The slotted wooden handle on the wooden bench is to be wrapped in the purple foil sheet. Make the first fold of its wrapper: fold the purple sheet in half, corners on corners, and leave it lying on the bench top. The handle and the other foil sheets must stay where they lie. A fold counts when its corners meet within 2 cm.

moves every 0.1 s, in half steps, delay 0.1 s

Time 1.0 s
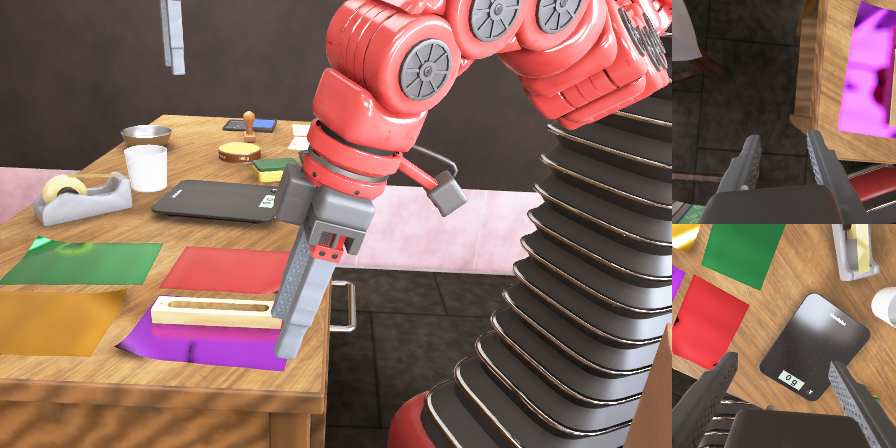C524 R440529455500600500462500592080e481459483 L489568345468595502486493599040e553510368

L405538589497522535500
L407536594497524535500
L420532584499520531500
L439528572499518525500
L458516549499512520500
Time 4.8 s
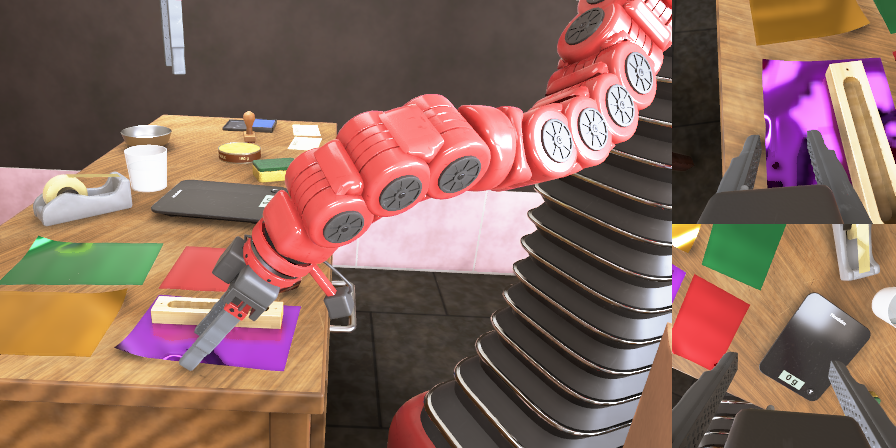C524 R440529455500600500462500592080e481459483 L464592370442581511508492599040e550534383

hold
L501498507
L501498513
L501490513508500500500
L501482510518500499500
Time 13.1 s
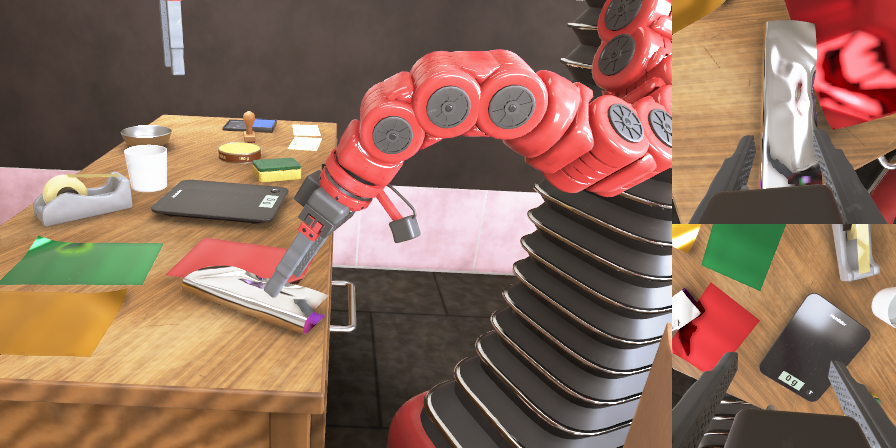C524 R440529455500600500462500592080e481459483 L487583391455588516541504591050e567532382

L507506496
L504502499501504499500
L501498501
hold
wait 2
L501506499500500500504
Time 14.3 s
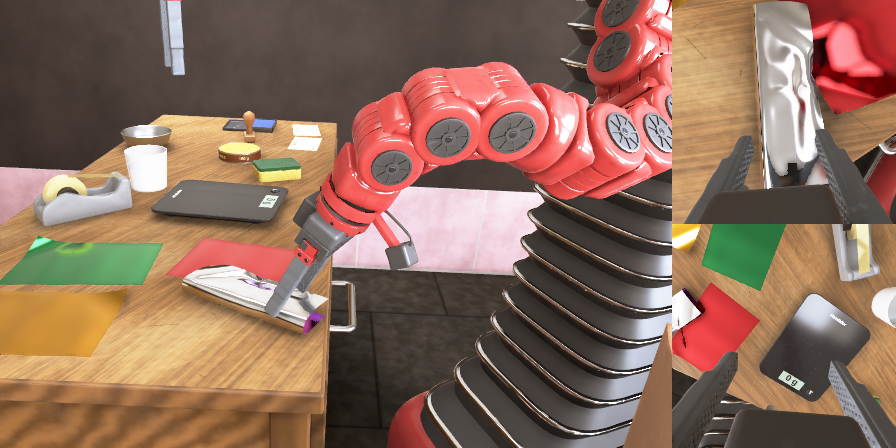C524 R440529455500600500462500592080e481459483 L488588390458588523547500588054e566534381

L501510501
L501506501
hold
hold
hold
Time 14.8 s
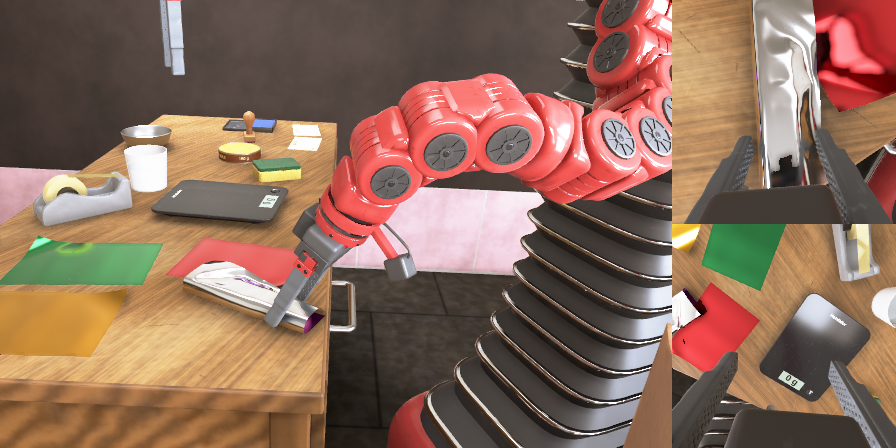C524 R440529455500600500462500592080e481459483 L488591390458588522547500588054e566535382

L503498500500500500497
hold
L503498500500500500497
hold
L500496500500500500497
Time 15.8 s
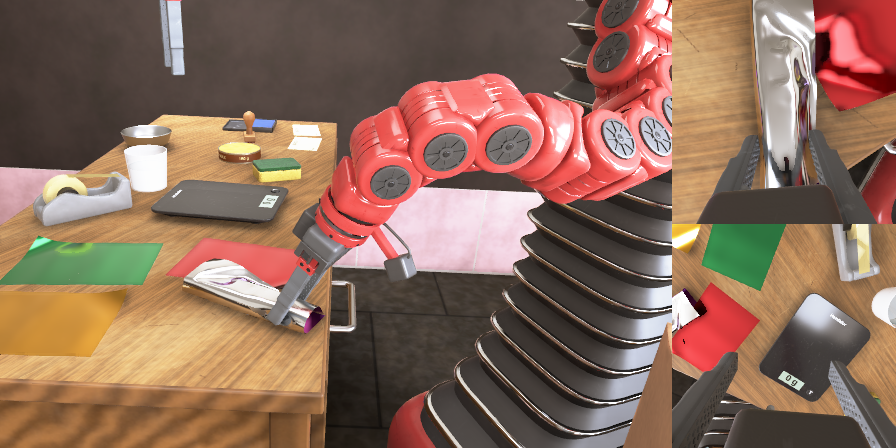C524 R440529455500600500462500592080e481459483 L488591390459588522547500588040e566535382

L501498501500500500497
hold
L501498501500500500497
hold
L501498499500500500497
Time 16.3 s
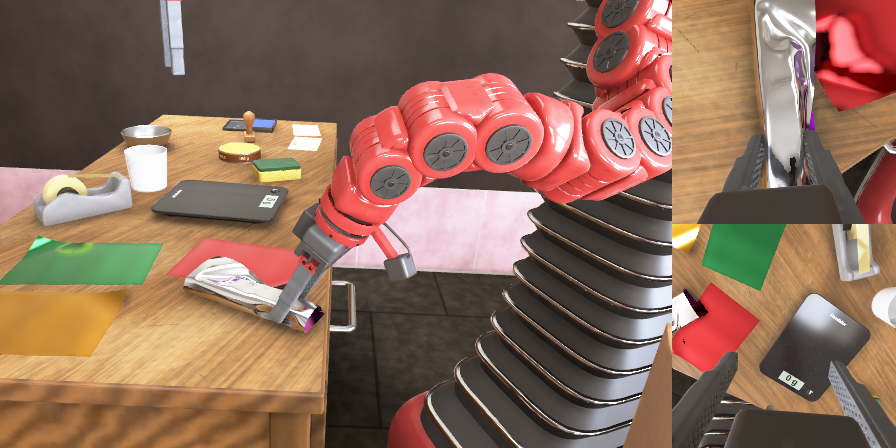C524 R440529455500600500462500592080e481459483 L488591390459588523547500588034e566535382

hold
hold
hold
L497496500500492500500
L493496498500482500500
L489498497499474501500
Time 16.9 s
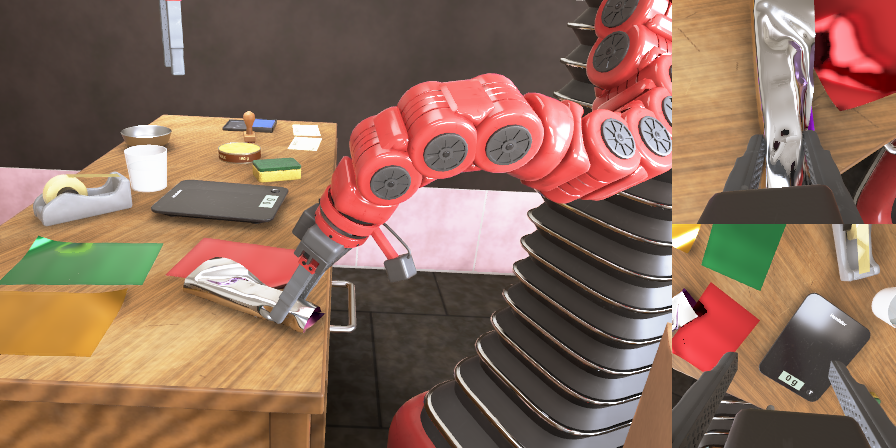C524 R440529455500600500462500592080e481459483 L488591390459588522546500589034e566535382

L486498494499468501500
L486498494500466500500
L486498494500464500500
L486498494500464500500
L486498494500464500500
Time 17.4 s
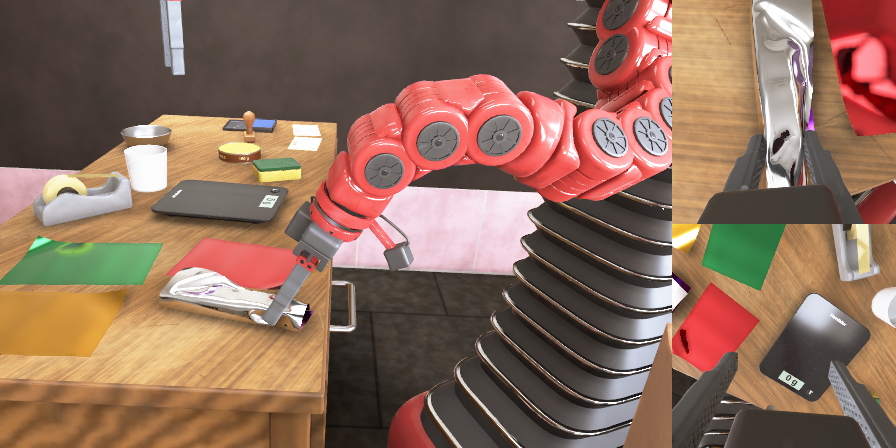C524 R440529455500600500462500592080e481459483 L485591388454588511523500597034e565536384

L487496495500470500500
L492496497499476501500
L496496498499486501500
L499498499
hold
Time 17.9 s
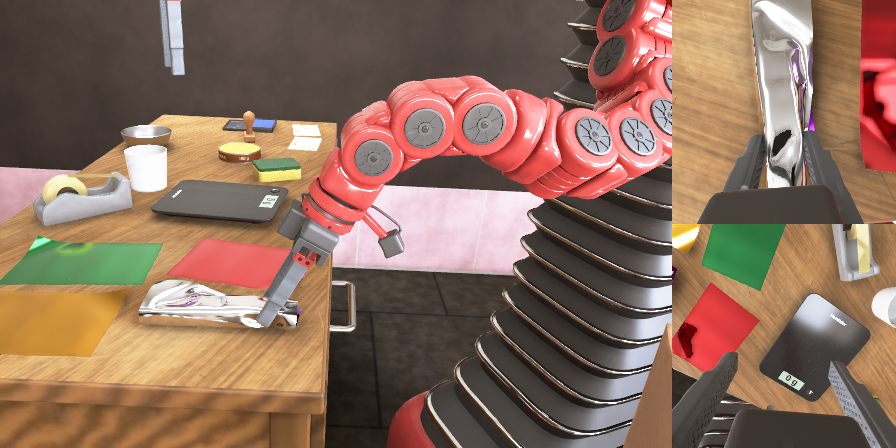C524 R440529455500600500462500592080e481459483 L482591387453588501502500600034e564536388

hold
hold
L503498500500500500540
L503498500500500500540
L503498500500500500540
L501496501500500500540
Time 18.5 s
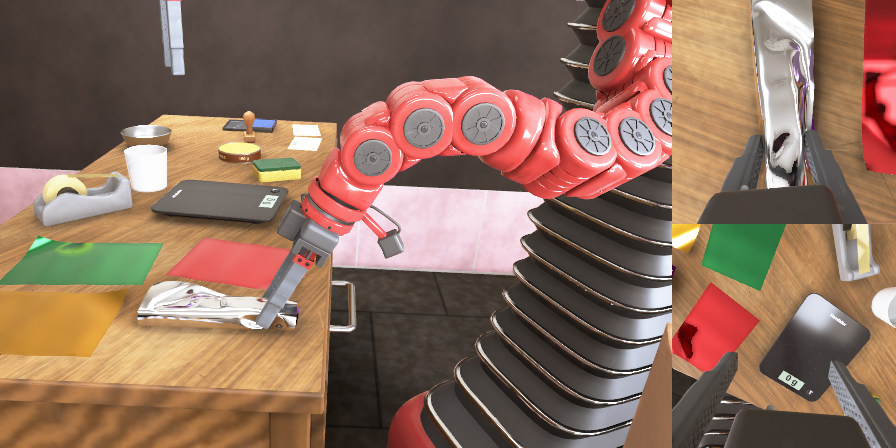C524 R440529455500600500462500592080e481459483 L482591387453588500501500600051e564536388

L501496501500500500527
hold
hold
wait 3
L501482501e495488494
L498466504e492480491
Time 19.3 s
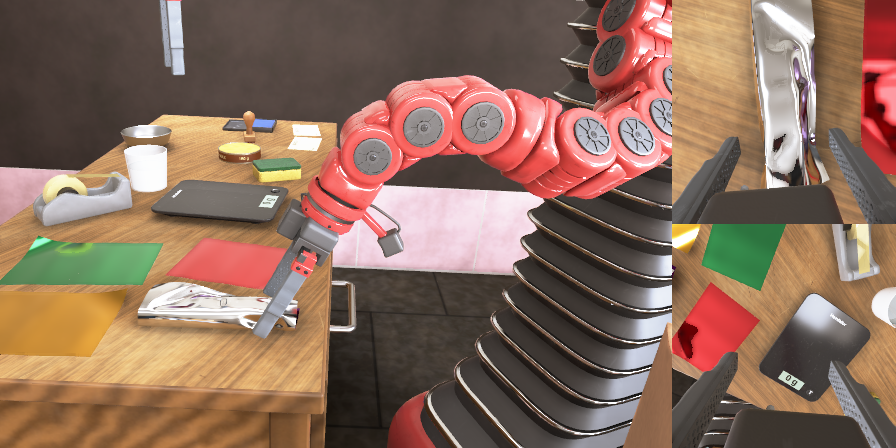C524 R440529455500600500462500592080e481459483 L482591387453588500501500600078e564536388

L480454505
L460454504
L428462501
L404472499
L392484501
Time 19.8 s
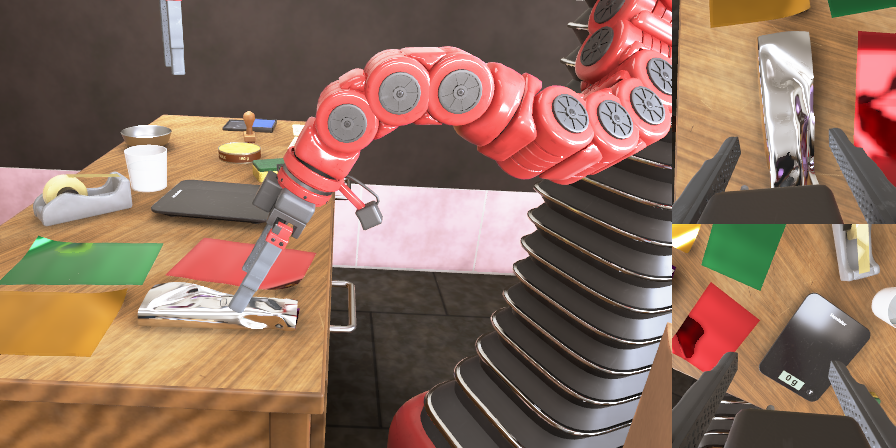C524 R440529455500600500462500592080e481459483 L473582388453588501501500600078e556531388

L398492501
L418502502
L443508503
L467504503
hold
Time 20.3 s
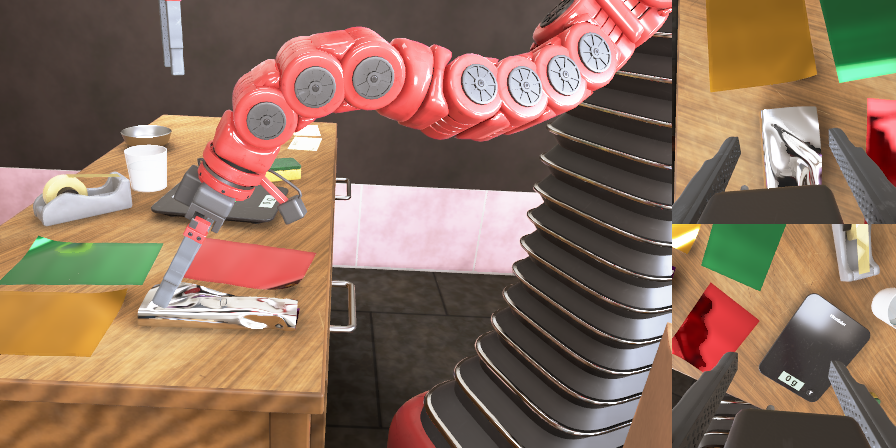C524 R440529455500600500462500592080e481459483 L453582388454589501501499600078e535524397

hold
hold
hold
L500504497500500500475
L500510497
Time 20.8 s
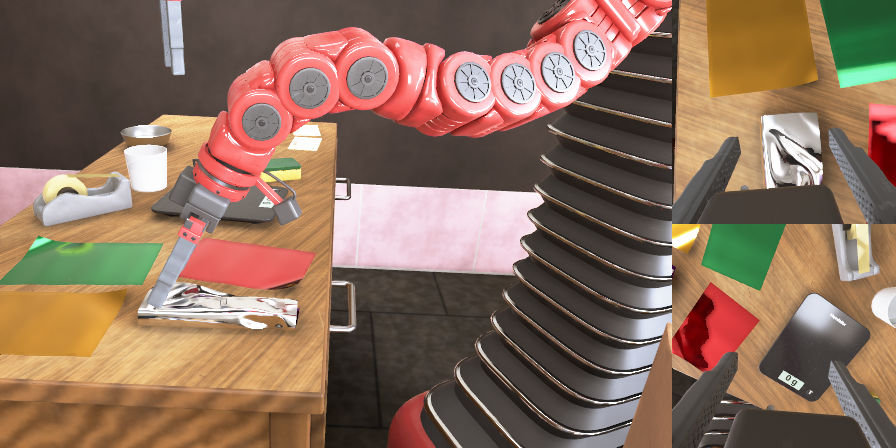C524 R440529455500600500462500592080e481459483 L452582388453588500501500600078e533524399

L500518497
L503524497
L503526497
L501526499
L501522501
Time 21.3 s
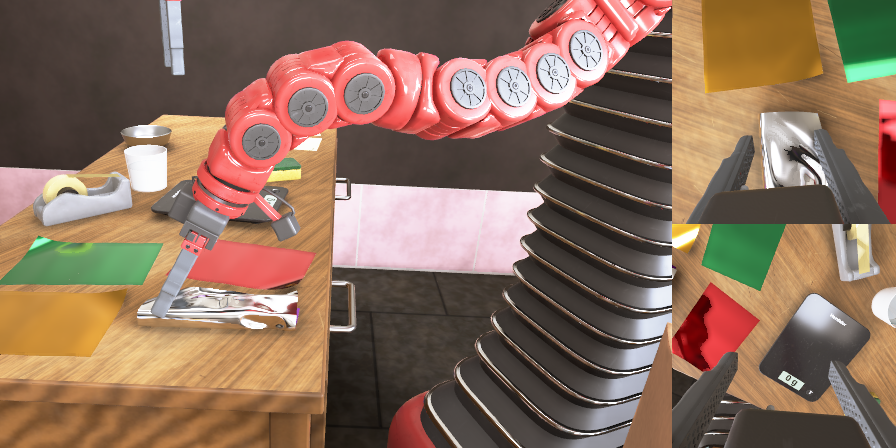C524 R440529455500600500462500592080e481459483 L452588387453588500501500600053e533525399

L501518501
hold
L503502500
hold
hold
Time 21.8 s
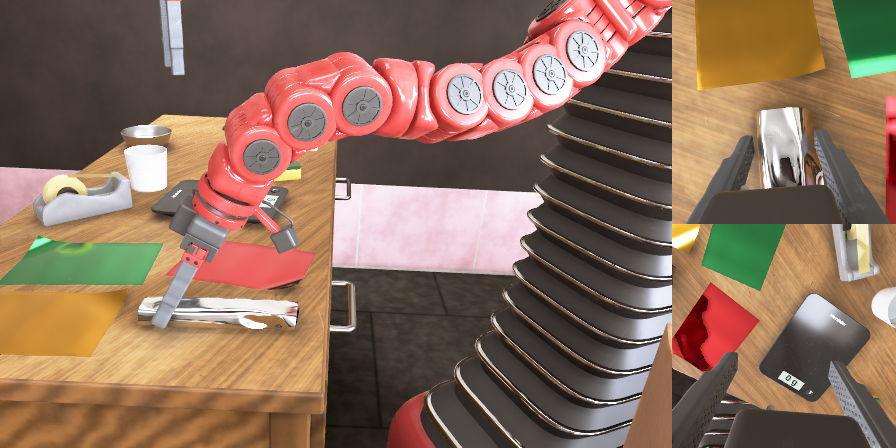C524 R440529455500600500462500592080e481459483 L452591387453588500501500600053e532527400

hold
L501484499501500501507
L503470500
L503456506
L505450520
L509456549499506499500
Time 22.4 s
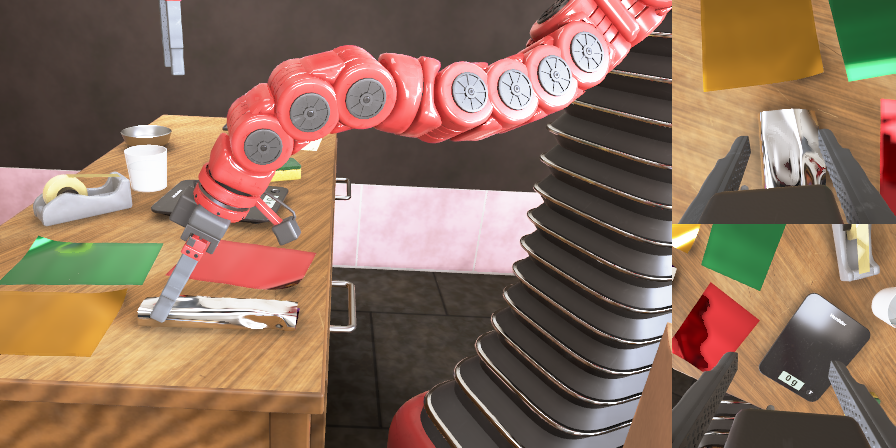C524 R440529455500600500462500592080e481459483 L452587388453588501501500600060e533526399

L516468577500510497500
L521486606500514497500
L525502616500516497500
L527520622500518497500
L523528617500518497500
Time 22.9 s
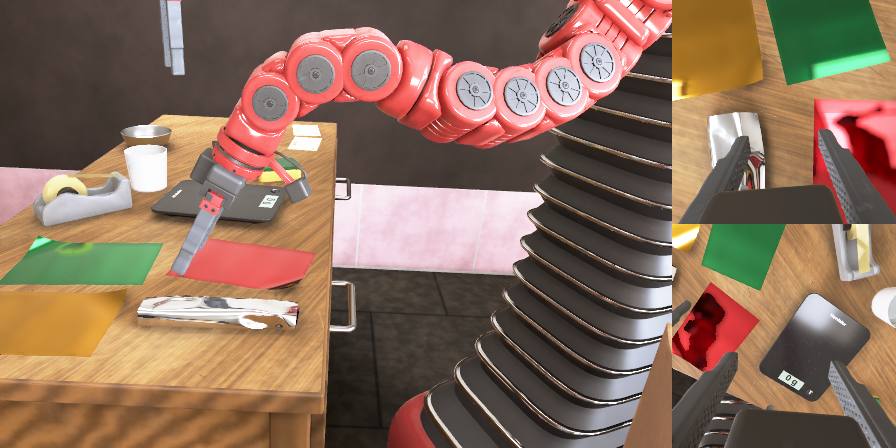C524 R440529455500600500462500592080e481459483 L456581405454589503509501600060e536528404

L521538597502514496500e504520545
L517538574502512496500
L511524544
hold
hold
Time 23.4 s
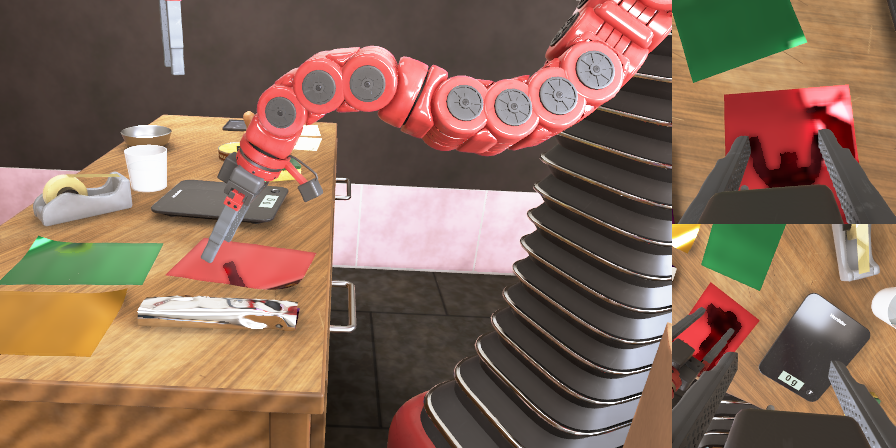C524 R440529455500600500462500592080e481459483 L459589426457590509519500598060e538532413

hold
L501508499
L501518499
L503520500
L501510499
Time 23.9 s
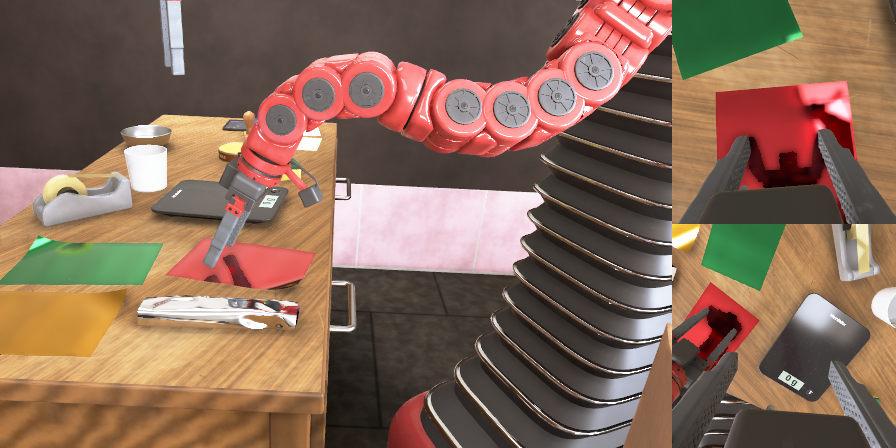C524 R440529455500600500462500592080e481459483 L460592426457590509519500598060e538533414

L497502494500494503500
L495498486499488501500
L494498478500482500500
L494498473500480500500
L494498473500480500500
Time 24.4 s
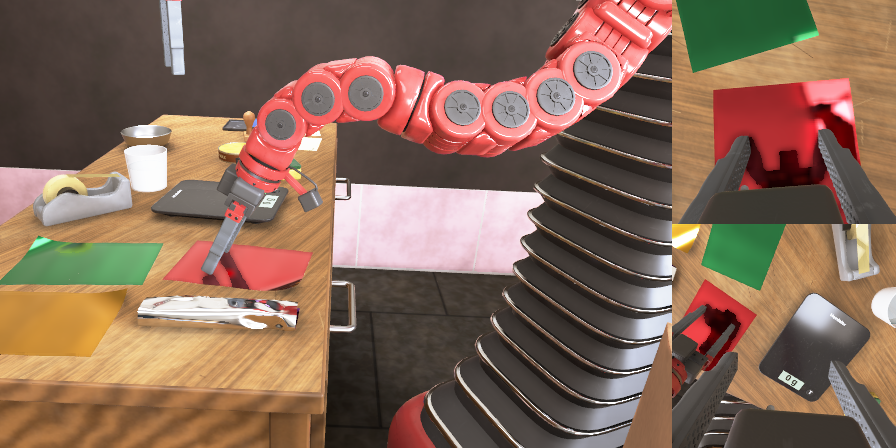C524 R440529455500600500462500592080e481459483 L459592423457590505512500599059e538534414

L495498477500482500500
L496494484
L499488493
L502472496
L501460499
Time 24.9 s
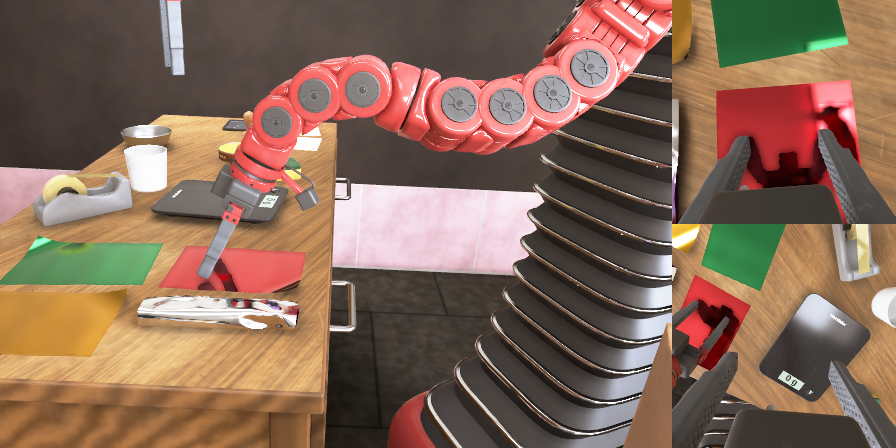C524 R440529455500600500462500592080e481459483 L458591419456590501502500600060e537532414

L501466499
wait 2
L503498500
hold
L506496497500500500520
L523486487
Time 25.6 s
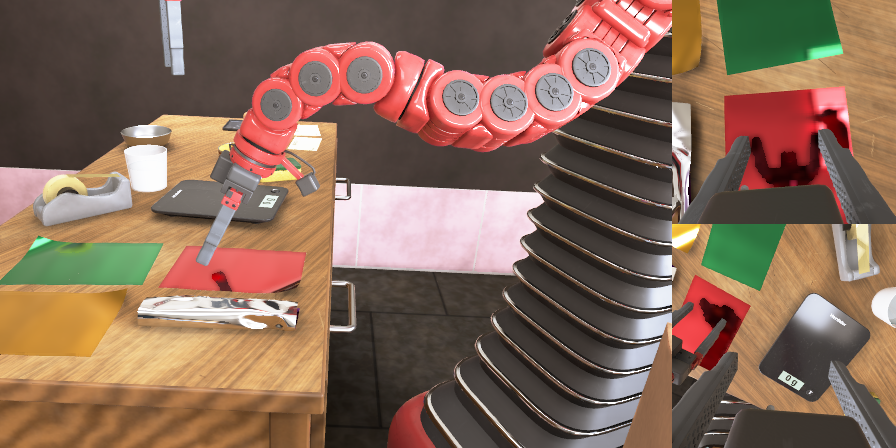C524 R440529455500600500462500592080e481459483 L457587420456590501502500600060e537531413

L544474474500502500500
L566460459499504499500
L582450450500506497500
L590448445502508496500
L589448446502508496500e559482425
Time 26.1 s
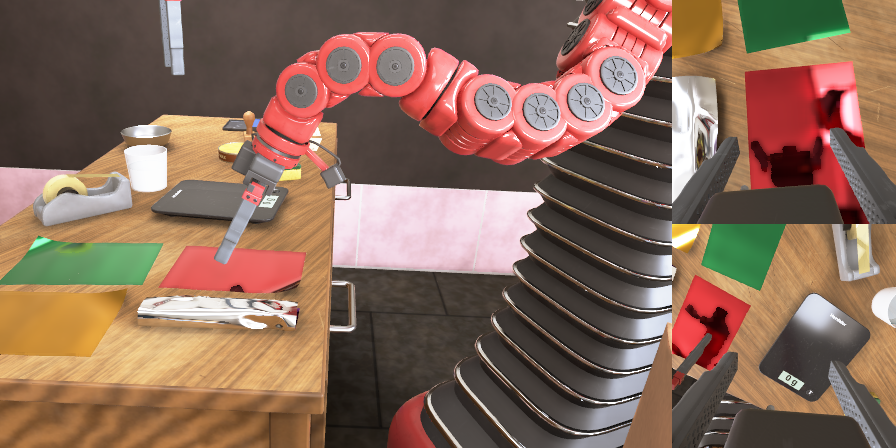C524 R440529455500600500462500592080e481459483 L468581413457590501504501600080e545531404

L574454454e550474433
L562466465500504494500e541472444
L538480479e523480466
hold
L504496499
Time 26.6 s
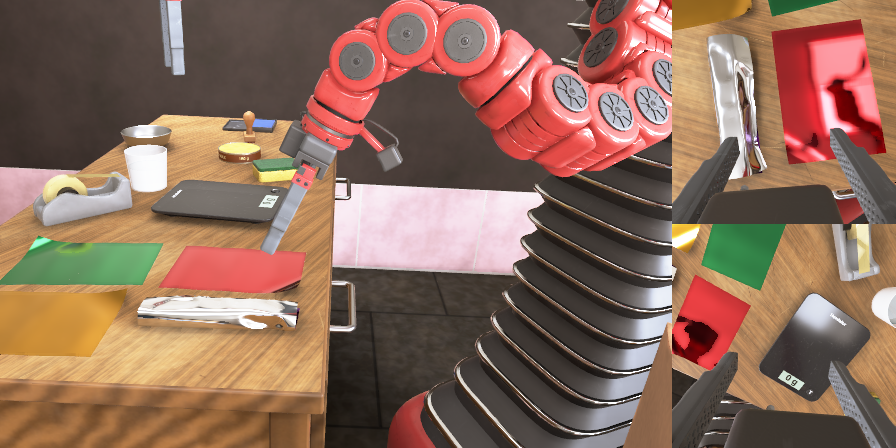C524 R440529455500600500462500592080e481459483 L484572403459591503508500600080e557526390

hold
hold
hold
hold
hold
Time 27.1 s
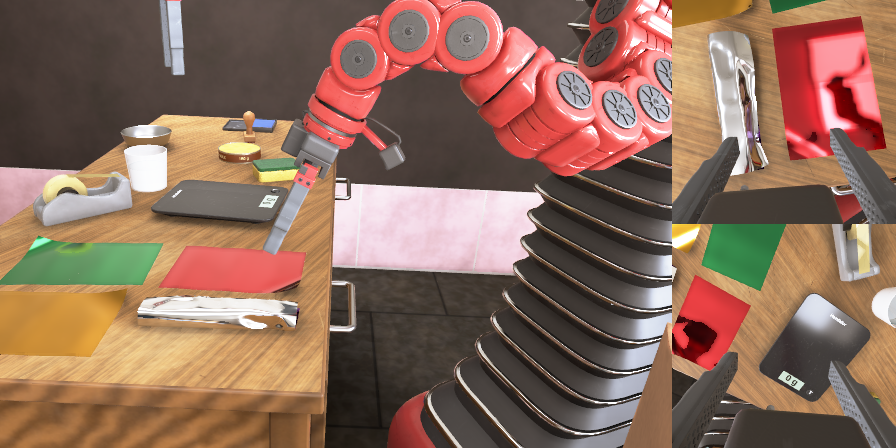C524 R440529455500600500462500592080e481459483 L484572403460591503508500600080e557526390

hold
hold
hold
hold
hold
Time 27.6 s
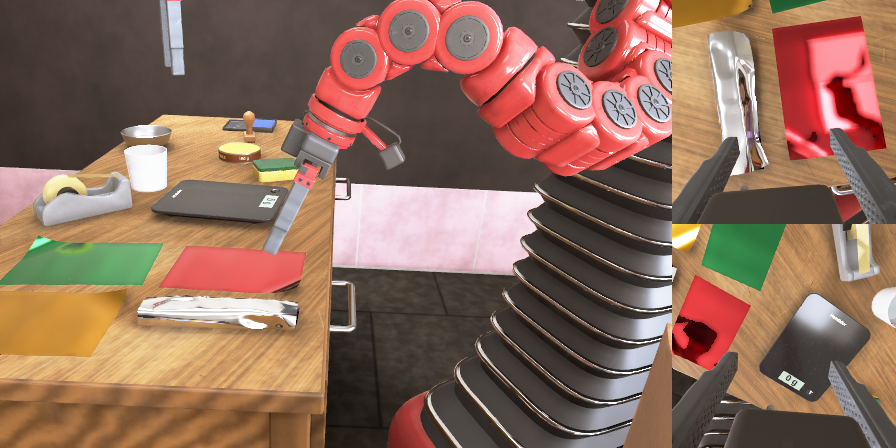C524 R440529455500600500462500592080e481459483 L484572403460591503508500600080e557526390

done
